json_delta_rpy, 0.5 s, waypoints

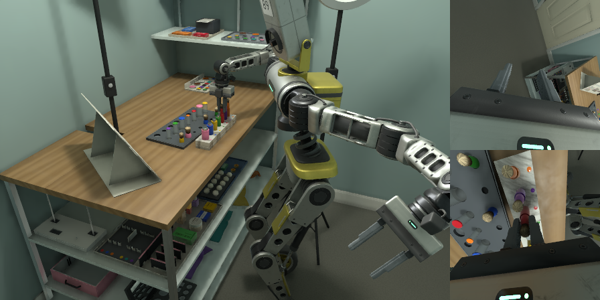R 268 -404 909, 0 0 -100, -89 45 0, 16. L 63 757 1089, 71 4 -70, 45 -80 41, 50. Base. Camera 360 1239 1606, -6 -87 -49, -100 7 0

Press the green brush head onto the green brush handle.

{"right": {"position": {"x": -0.1, "y": -0.1, "z": 16.1}, "grip": 0.25}, "left": {"position": {"x": 0.1, "y": 0.1, "z": -0.3}}}
